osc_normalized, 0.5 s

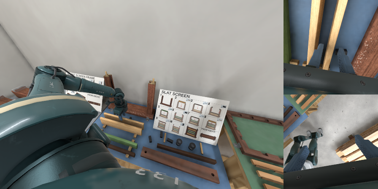R 349 -443 545, 0 0 -100, 0 -100 0, 110. L 336 465 88, 0 0 -100, 92 40 0, 34. Base. Head 42 38. Camera 94 58 646, 59 53 -61, 67 -75 0

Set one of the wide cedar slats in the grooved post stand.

[0.000, 0.000, 0.000, 0.000, 0.000, 0.000, -1.00, 0.002, -0.001, -0.212, 0.000, 0.000, 0.000, 0.37, 0.000, 0.000, 0.000, 0.000, 0.000]
